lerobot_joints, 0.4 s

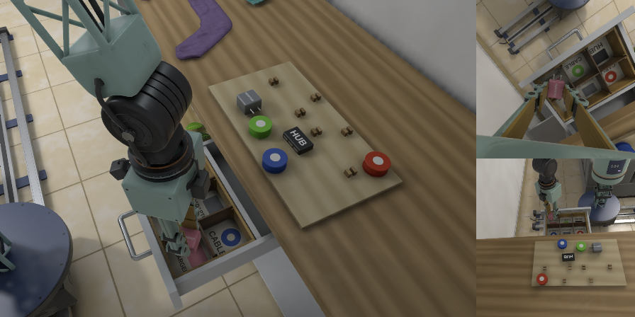R joints 44 47 110 2 22 -4, 562 -511 109, 2 -1 -100, 67 74 1, 41. Torso joints 154. Base. Camera 495 -850 755, 30 55 -78, 88 -47 0
{"j1.pos": 44.1, "j2.pos": 47.2, "j3.pos": 110.0, "j4.pos": 1.5, "j5.pos": 21.8, "j6.pos": -3.6, "grip.pos": 23, "t1.pos": 153.7, "forward.pos": 0.0, "left.pos": 0.0, "turn_left.pos": 0.0}

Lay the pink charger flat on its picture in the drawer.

{"j1.pos": 44.1, "j2.pos": 48.0, "j3.pos": 109.6, "j4.pos": 0.7, "j5.pos": 22.1, "j6.pos": -2.6, "grip.pos": 22, "t1.pos": 153.8, "forward.pos": 0.0, "left.pos": -0.1, "turn_left.pos": 0.0}
